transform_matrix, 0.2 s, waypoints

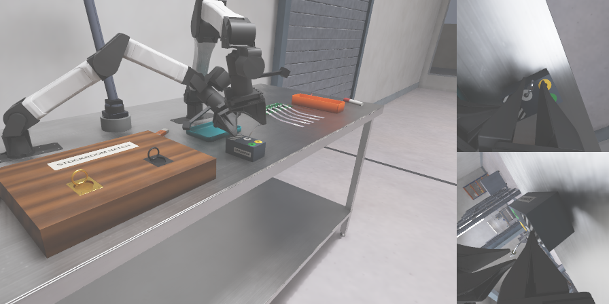R 401 185 53, 89 11 -44, -45 24 -86, 0. L 466 236 103, 10 21 -97, 86 -51 -2, 21. Camera 992 -404 343, -66 64 -39, 68 73 4
right matrix: -0.012 -0.449 0.893 0.401 -0.966 0.236 0.105 0.185 -0.258 -0.862 -0.437 0.053; gripper: 0.000
left matrix: 0.506 0.857 0.098 0.466 0.831 -0.515 0.210 0.236 0.230 -0.024 -0.973 0.103; gripper: 0.021

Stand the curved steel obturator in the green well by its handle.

right matrix: -0.012 -0.451 0.892 0.401 -0.966 0.234 0.106 0.185 -0.257 -0.861 -0.439 0.053
left matrix: 0.505 0.858 0.094 0.465 0.832 -0.513 0.212 0.236 0.230 -0.028 -0.973 0.103; gripper: 0.000
